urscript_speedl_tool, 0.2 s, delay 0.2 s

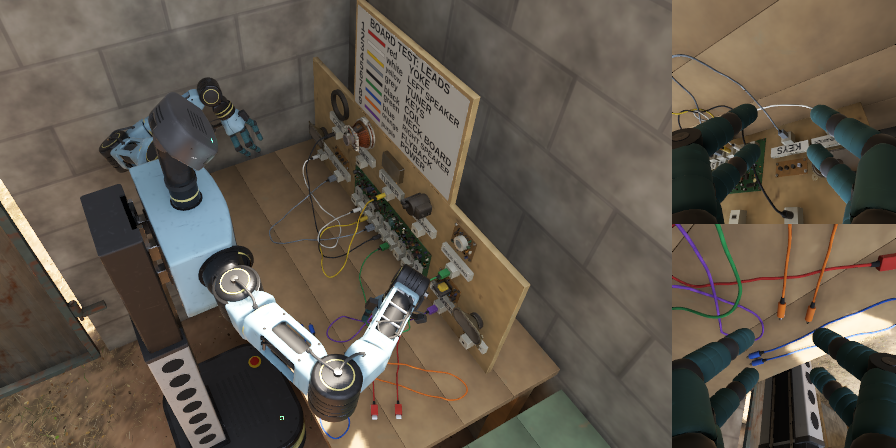R 85 1172 691, -33 94 4, -13 0 -99, 44, tips 19 -30 131, 19 30 131, -19 30 131, -19 -30 131. L -260 1120 1325, 47 88 -2, 3 0 100, 40, tips 18 28 131, 19 -28 131, -19 -28 131, -19 28 131. Base. Camera 1318, 0 75 66, 100 0 0

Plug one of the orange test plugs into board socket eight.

speedl(in_tool([0.017, -0.004, 0.066, 0.00, 0.00, 0.00]), a=5) # right
rq_move(155) # right
set_thumb([0.000, 0.000, 0.000]) # right
set_index([0.000, 0.000, 0.000]) # right
set_middle([0.000, 0.000, 0.000]) # right
set_ring([0.000, 0.000, 0.000]) # right
speedl(in_tool([0.000, 0.000, 0.000, 0.00, 0.00, 0.00]), a=5) # left
rq_move(163) # left
set_thumb([0.000, 0.000, 0.000]) # left
set_index([0.000, 0.000, 0.000]) # left
set_middle([0.000, 0.000, 0.000]) # left
set_ring([0.000, 0.000, 0.000]) # left
set_base([0.000, 0.000, 0.00])
